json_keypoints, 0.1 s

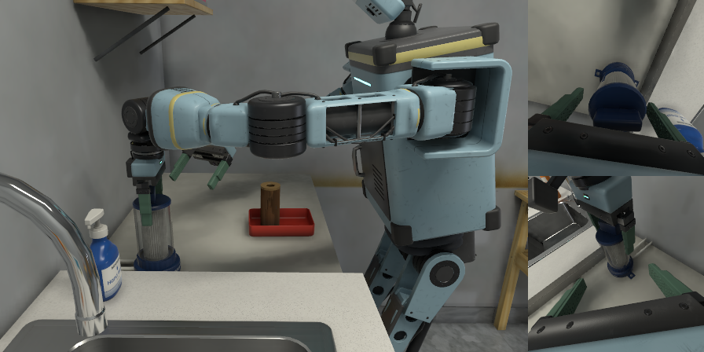R 529 80 1037, 42 68 -60, 85 -53 -1, 110. L 601 189 1007, 0 -1 -100, -4 100 -1, 110. Base. Camera 365 1026 1369, -1 -95 -32, -100 1 1
{"right": {"points": [479.1, -1.9, 1109.1, 474.0, 114.4, 1037.8, 584.3, 45.6, 1036.3]}, "left": {"points": [600.8, 189.9, 1126.6, 598.6, 253.9, 1006.1, 604.0, 124.2, 1007.1]}, "base": [0.0, 0.0, 0.000]}

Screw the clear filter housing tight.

{"right": {"points": [479.1, -1.9, 1109.4, 474.0, 114.3, 1038.1, 584.3, 45.6, 1036.7]}, "left": {"points": [601.0, 190.6, 1150.9, 599.1, 254.3, 1030.3, 604.2, 124.6, 1031.6]}, "base": [0.0, 0.1, 0.000]}
